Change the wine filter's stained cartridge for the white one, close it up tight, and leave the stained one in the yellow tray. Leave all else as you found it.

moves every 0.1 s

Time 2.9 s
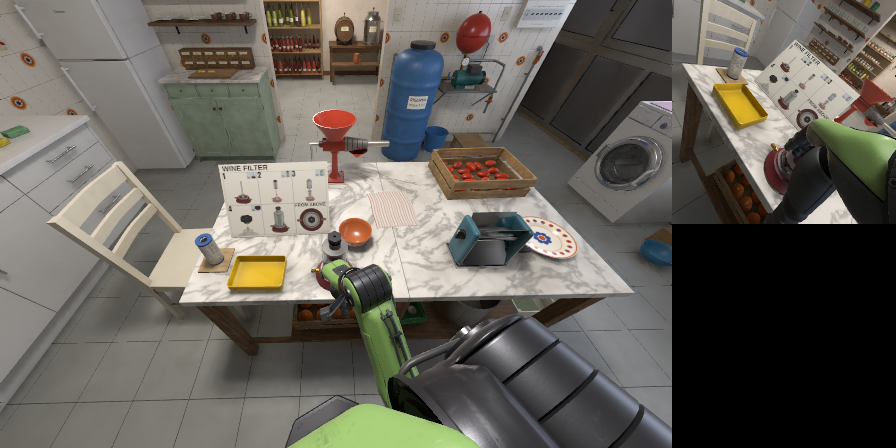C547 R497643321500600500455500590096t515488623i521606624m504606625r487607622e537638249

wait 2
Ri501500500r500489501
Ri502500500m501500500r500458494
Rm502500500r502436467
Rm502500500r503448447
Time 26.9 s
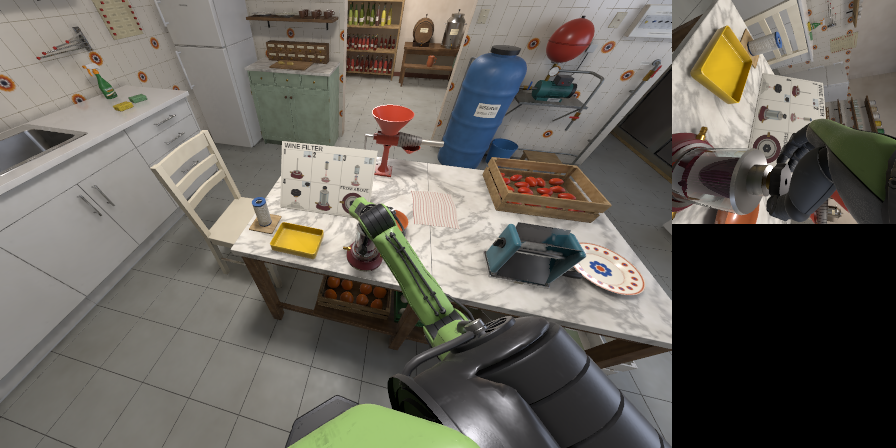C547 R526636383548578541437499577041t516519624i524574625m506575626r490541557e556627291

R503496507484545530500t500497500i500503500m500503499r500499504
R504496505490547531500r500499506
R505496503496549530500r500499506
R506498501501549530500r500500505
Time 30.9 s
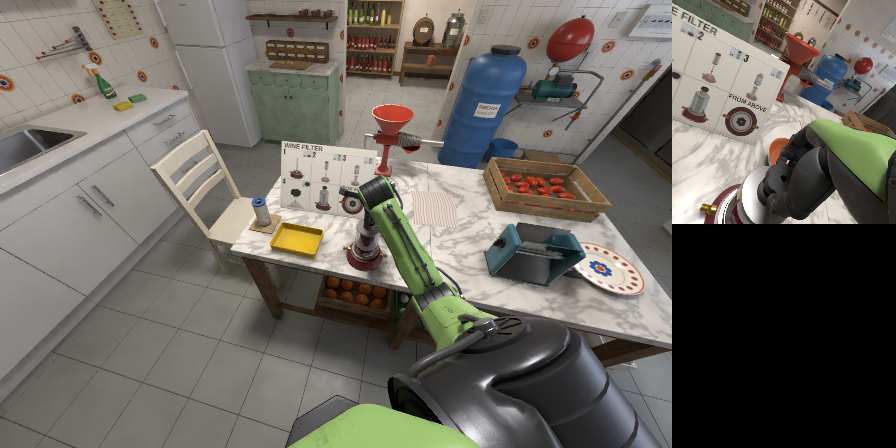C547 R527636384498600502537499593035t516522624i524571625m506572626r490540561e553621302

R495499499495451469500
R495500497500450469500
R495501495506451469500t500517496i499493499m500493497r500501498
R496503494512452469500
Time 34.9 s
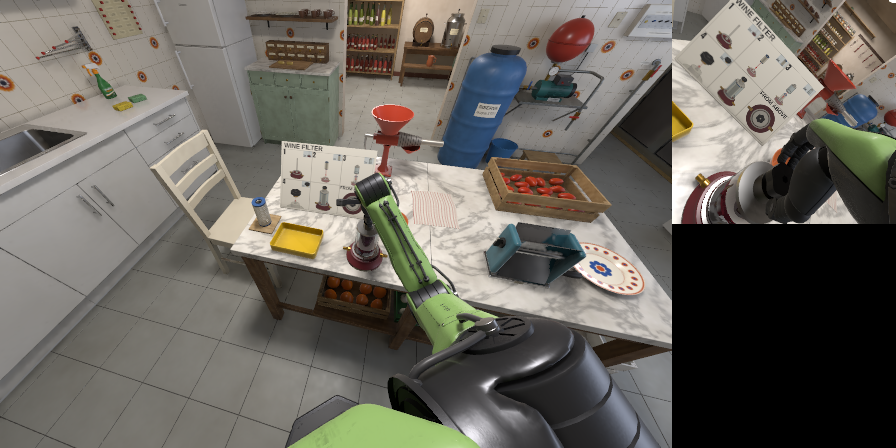C547 R526636384510600499519499598046t515516624i524577625m506577625r490541564e551621303

R506500497515546532500i500495500m500495500
R506500496519540531500t500505500i500495500m500495500
R505500496513524520500t500505500i500495500m500499500
R502500498505509508500t500504499i499498499m500498499
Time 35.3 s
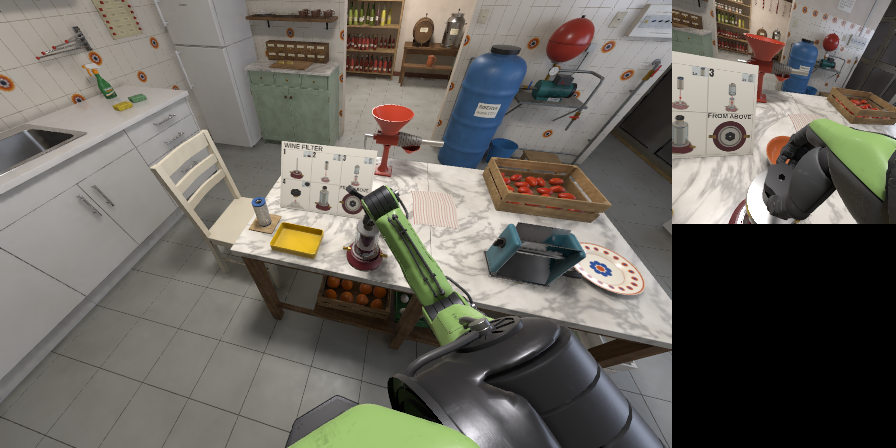C547 R527636383475594523567500574038t515521625i524573626m506573625r490541566e558623296

Rt501510498i499495499m500496499r500500497
Ri499496499
R499499500499497498500t502511498i499494499m500496499r500500497
R497499502491485487500r500500497
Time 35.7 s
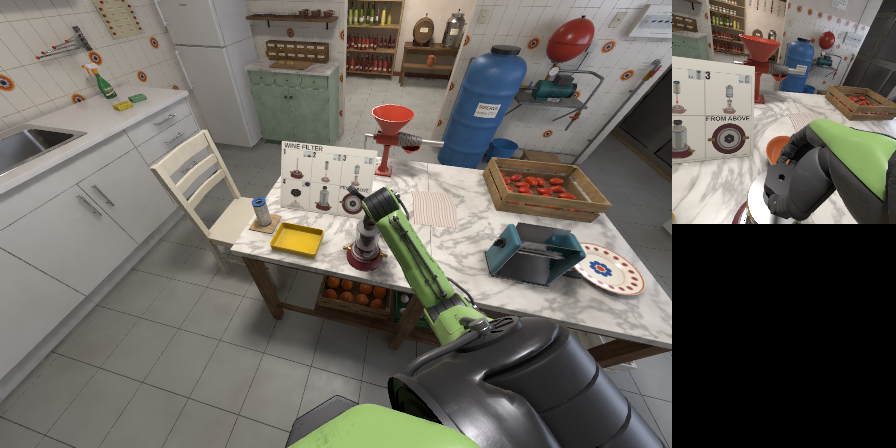C547 R527636383475594524567500574036t515522624i524573625m506572625r490541563e559623296

R496498504484471476500t501512498i499493499m500494499r500500497
R494498504484460470500
R493499502488454469500m500495499r500500497
R494500500495451470500
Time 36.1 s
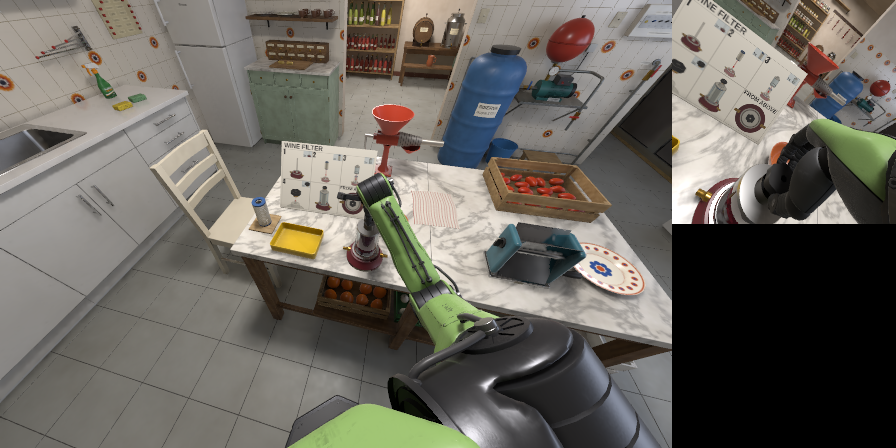C547 R526636383509600499520499598035t515522624i523572625m506572626r490541560e551621303

R495501497500450470500t501514497i500492499m500494498r500501497
R495502495506451469500t501513497i500493499m500495498
R496503494512452469500t500512498r500501498
R498504493518455470500t501514497m500494498r500501499
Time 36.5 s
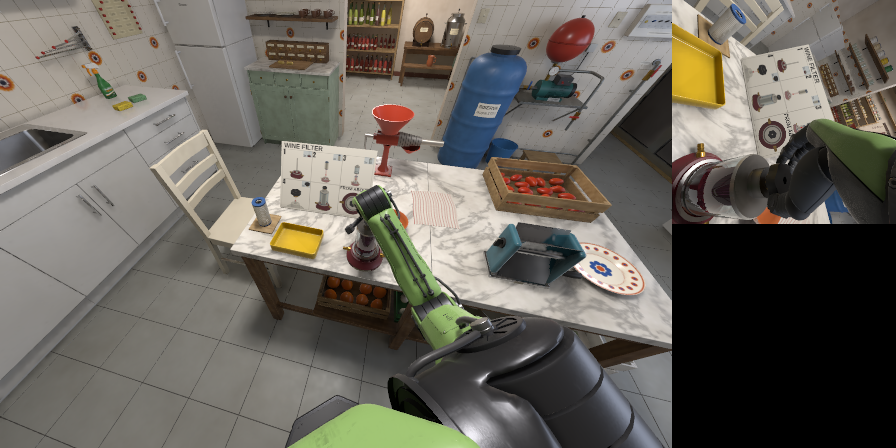C547 R526636383545585527450499587035t515522624i524572625m506572626r490542557e554625295

R499505493521461473500t500511498i499494499m500495498
R499504495515475483500t500504500i500498500m500498500
R500501498505492495500t500499500i500501500m500501500r500499501
R500499502491513509500t500498500i500502500m500501500
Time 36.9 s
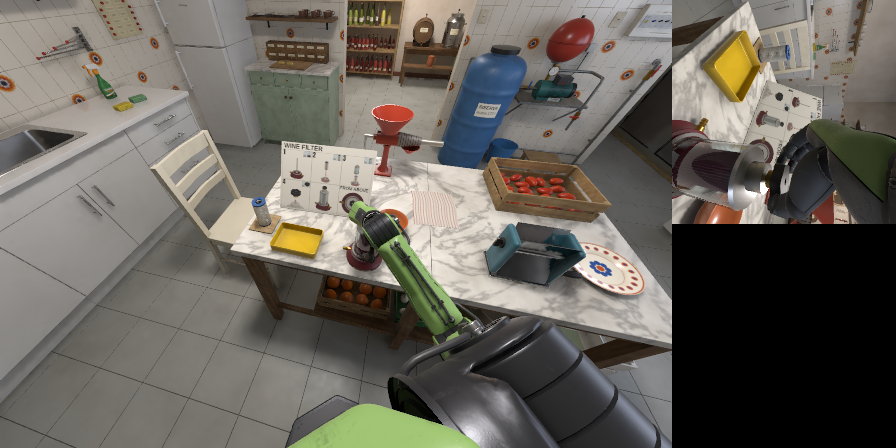C547 R526636383548564560422499562037t515521625i524573626m506573626r490542556e562628284

R500497505481531520500t500497500i500503500m500503499
R500496507479541528500t500496500i500504500m500503500
R502496507484545530500i500503500m500503500
R505497505490548530500m500502500r500499504
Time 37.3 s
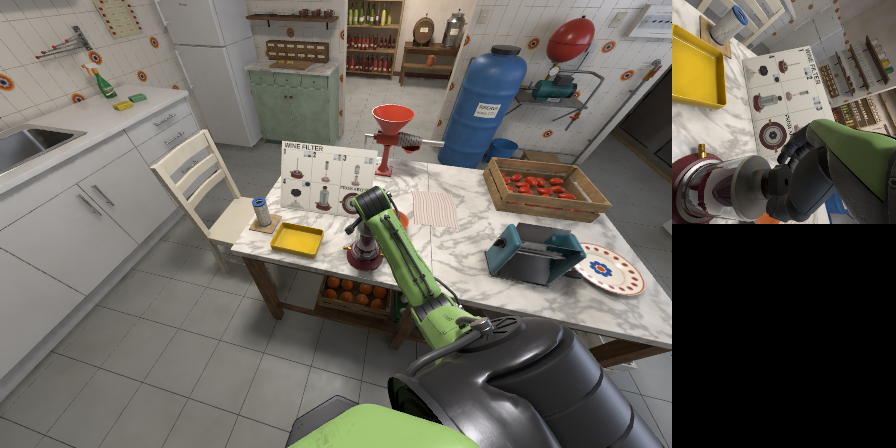C547 R526636383539591516465499594045t515517625i524577626m506577626r490541557e552624298

R506497503496549530500r500499506
R506498501502549530500
R506499499507549530500t500505500i500495500m500495500r500500506
R506500497514546532500t500506500m500494500
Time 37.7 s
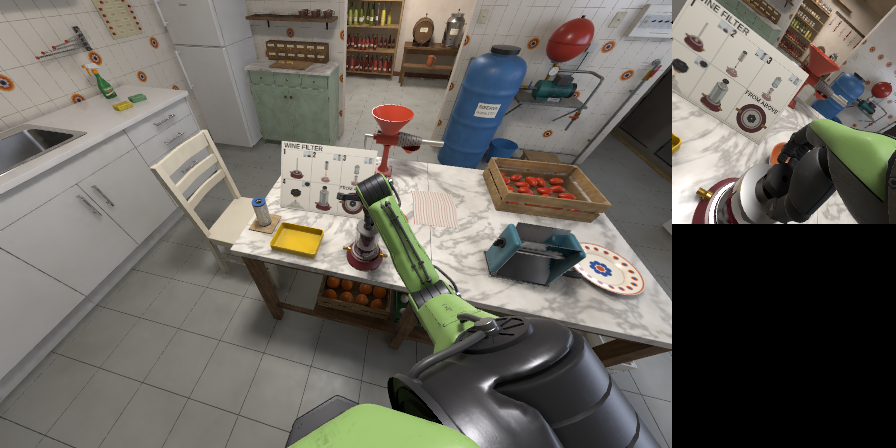C547 R526636383499600501536499593045t515517625i524577626m506577626r490540564e552621302

R506500496519540531500i500495500
R504500496513523519500t500501500i500499500m500499500
R501500498503505505500t501507498i499497499m500496498r500500499
R497499503492487488500t502513497i499493499m500494498r500500497
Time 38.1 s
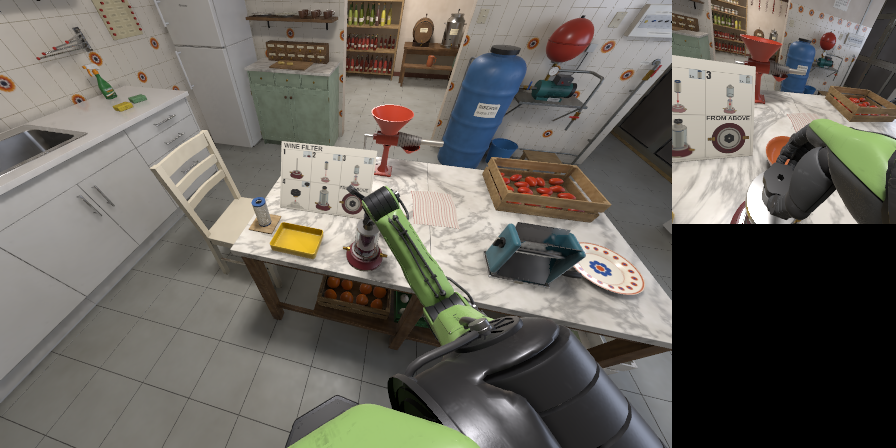C547 R527636383475594523567499574037t515521625i524574626m506573626r490540566e558623297

R495499505484472477500t502517496i499491498m500492497
R494499504484460471500r500500497
R493499502489453470500t502517496i499491498m500492497r500500497
R494500500495450469500m500492498r500500497
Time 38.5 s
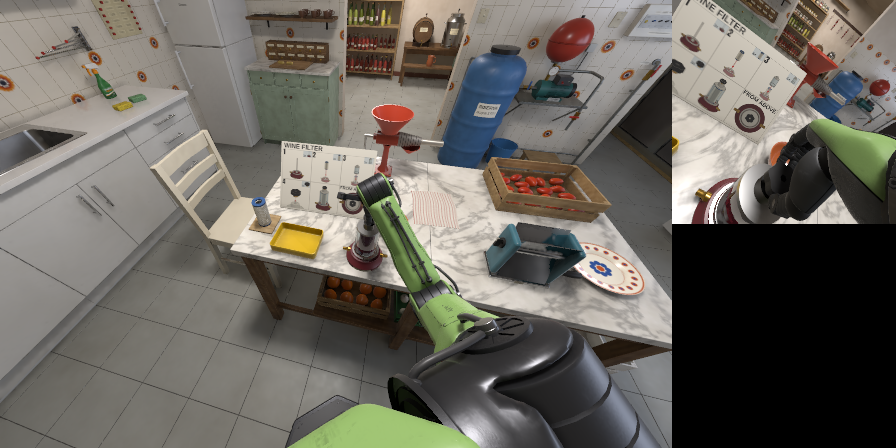C547 R526636383509600499520499598034t515523624i524572625m506571625r490540562e551621303

R494501498500450469500r500500497
R494502495506451469500t501514497i499493499m500494498r500500497
R495503494512453469500t500512498i499494499m500495498
R497504493518456470500t501514497i499493499m500494498r500501497
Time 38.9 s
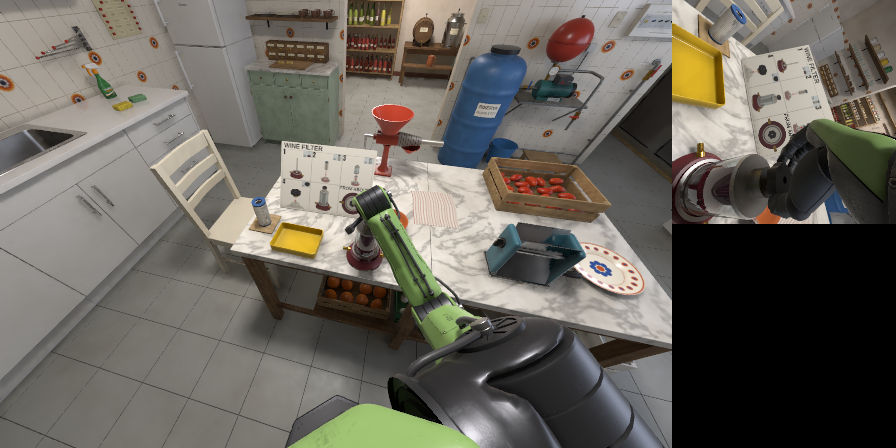C547 R526636383545585527450498587035t515522624i524572625m506571626r490540559e553625295

R499505492521461473500t501511498i500494499m500495498r500501499
R499503494515475483500t500504499i500498500m500498499r500500501
R499501498505492494500t500499500i500501500m500500499
R499499502491513509500t500498500i500502500m500501500
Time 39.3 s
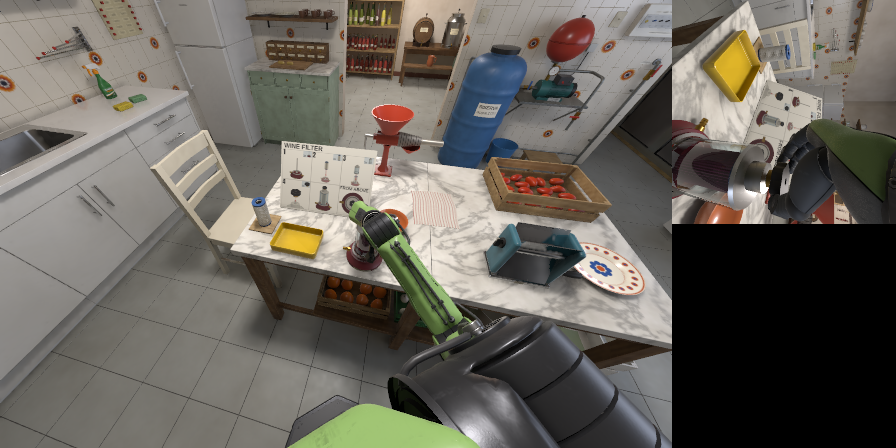C547 R526636383548564560422500562037t515521624i524573625m506573626r490541559e562628284

R499497505481531521500t500497500i500503500m500502500
R501496507480541528500t501497500i500504500m500503500
R503496507484545530500t501497500i500501500
R505497504490547530500m500503500r500500501
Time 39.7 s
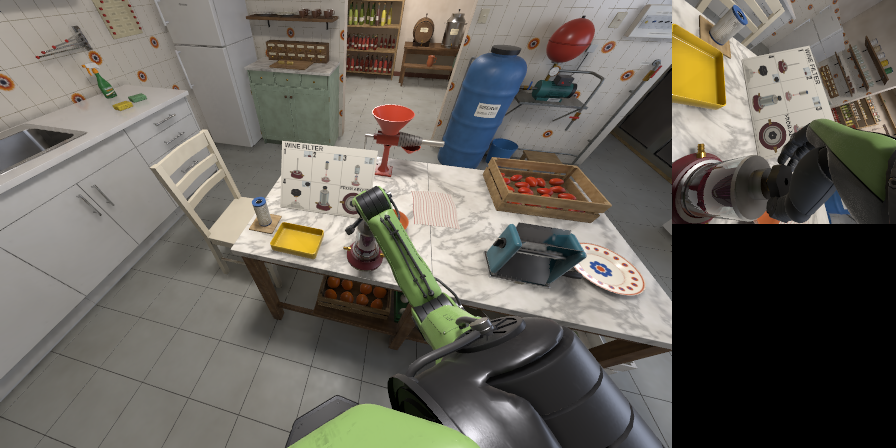C547 R526636383539591516465499594044t515518624i524577625m506576626r490541559e552624298

R505497502495549530500i500499500r500500504
R506498501501549530500i500501500m501501500r500500505
R506499500507549530500t500505500i500497500m501495499r500500506
R506500497515546531500i500496500
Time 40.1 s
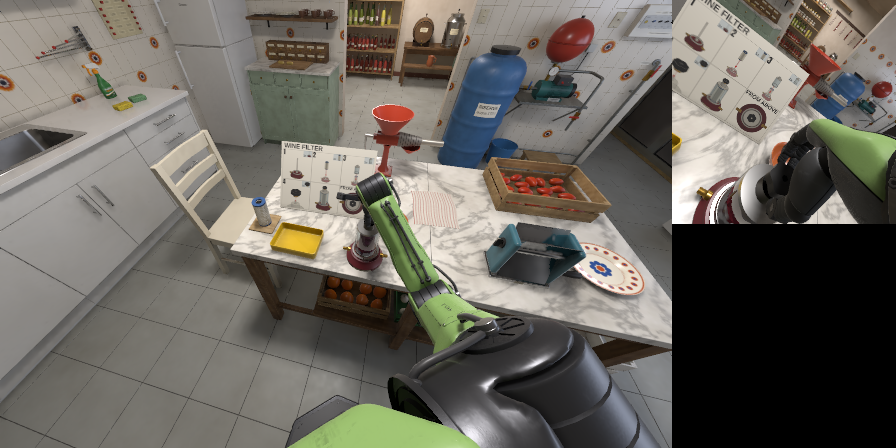C547 R526636383499600501536499593044t515517624i524576625m506577626r490540564e552621302

R507500495519540531500t500505500m500494500
R505500496514524520500t500504500i500496500m499500500
R502500498505509508500t500502500i500499500m500499500
Rt501509498i499496499m500497498r500500498
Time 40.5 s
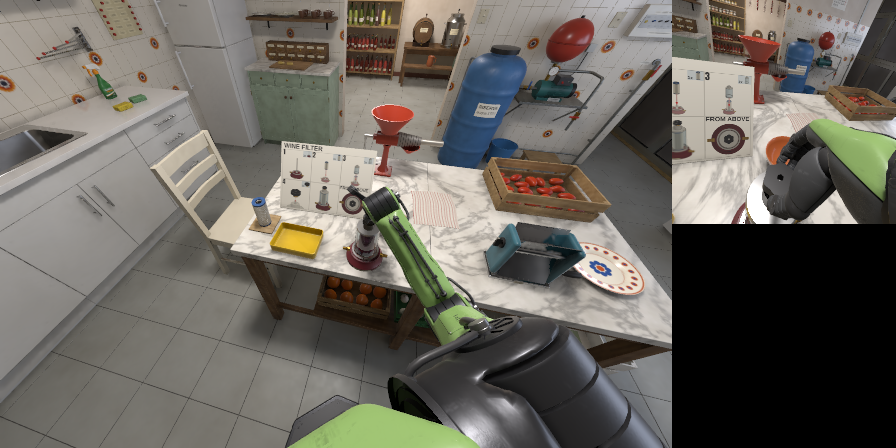C547 R527636383474593525568500573038t515521625i524573625m506573625r490540566e559623296

R498500501500500500500t501515497i499494499m500494498r500500497
Rt501511498i499495499m500495499
R499499500499498498500t502513497i499493499m500494499r500500497
R497499502491486487500t502511498m500495499r500500497
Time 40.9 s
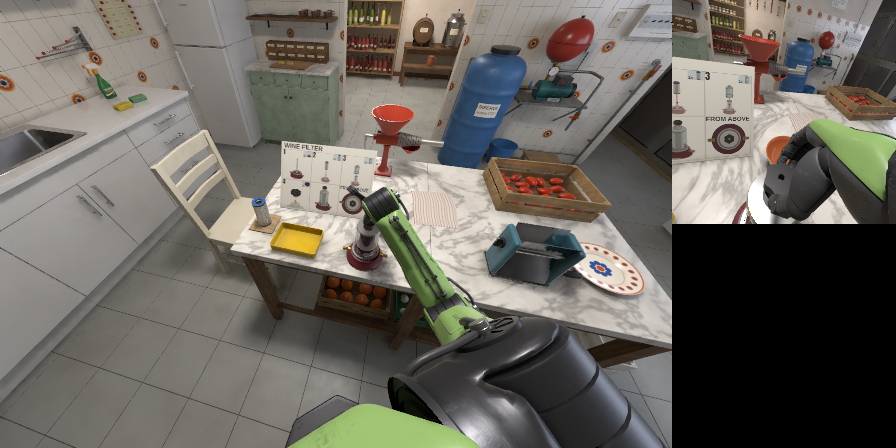C547 R527636383474594524568500574035t515522624i523573625m506572625r490541563e559623296

R496498504484471476500
R494498504484460470500i500493499r500500497
R494499502488454469500
R494500500495451469500t501512498r500501497
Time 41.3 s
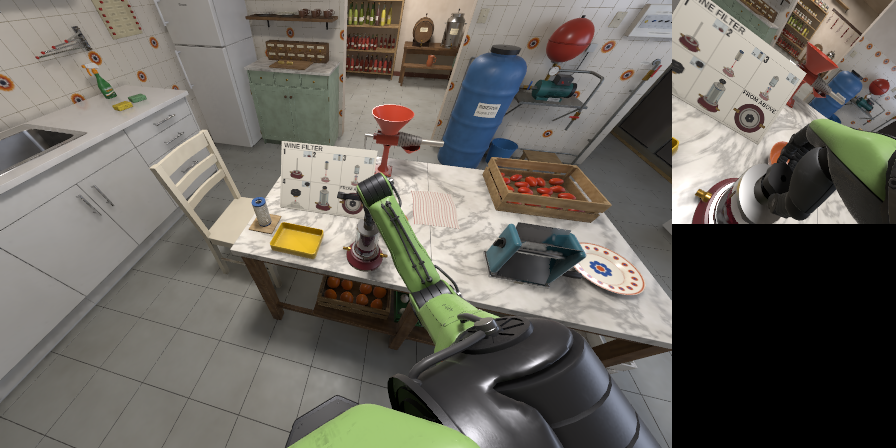C547 R527635383509600499521499598035t515522624i524573625m506572625r490541559e551621303

R494501498500450469500t501511498r500501497
R495502495506450469500t500513497
R495503494512452469500t500512498i499494499r500501498
R497504493518455470500t500512497
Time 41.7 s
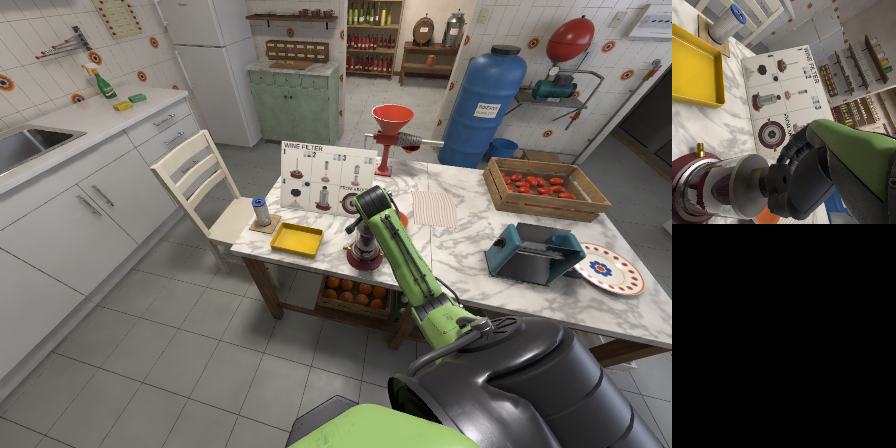C547 R526635383545585527450498587035t515522624i524572625m506572625r490542556e554625295

R499505493521461473500t501510498i499495499m500496499
R499503494515476483500t500504500i500498500m500498500
R499501498505493495500t500499500i500501500m500501500r500499501
R499499503491513509500t500497500i500502500m500501499
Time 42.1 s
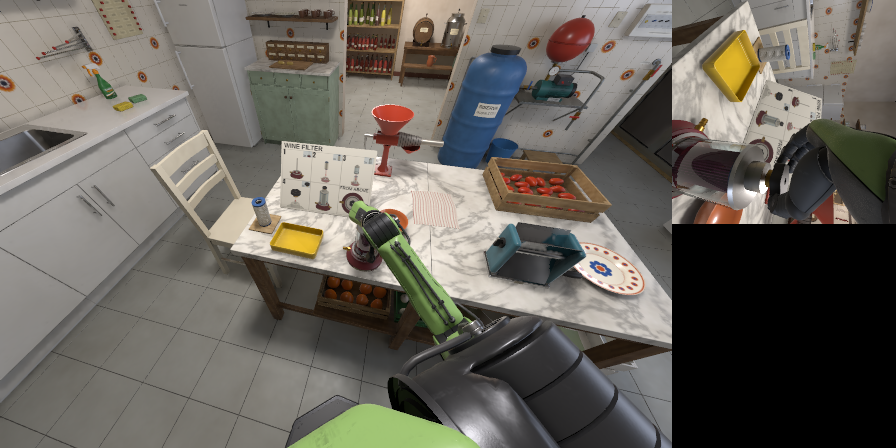C547 R526636383548564560422499562037t515521625i524574625m506574626r490542556e562628284

R499497505481531520500t500496500i500503500m500503499
R501496507479541528500i500504500m500503500
R502496506484546530500t500497500i500501500m500503500
R505497504490548531500i500501500r500499504
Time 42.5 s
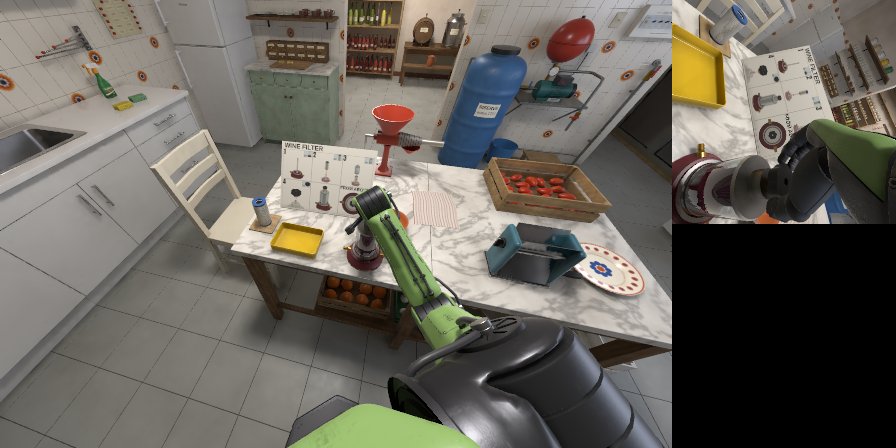C547 R526636383539591515466499594044t515518625i524577625m506577626r490541557e552624298

R506497503496549530500r500499505
R506498501502549530500r500500507
R506499499507549530500t500505500i500496500m500496500r500500506
R506500497514546531500m500495500
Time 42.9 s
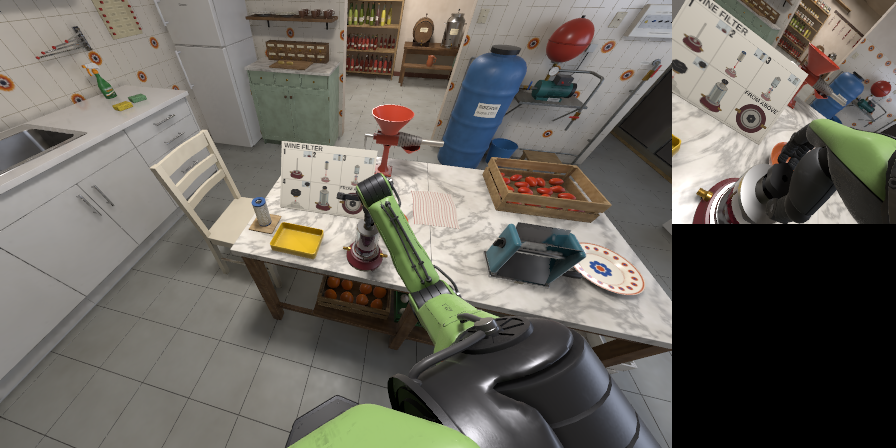C547 R526636383498600502537499593045t515517624i524577625m506577625r490541564e552621302

R506500496519539530500t500505500i500495500m500495500
R504501496513523520500t500505500i500495500m500498500
R501500499503506505500t501503499i500499500m500498499
R497499503492487488500t501509498i499496499m500496498r500500498
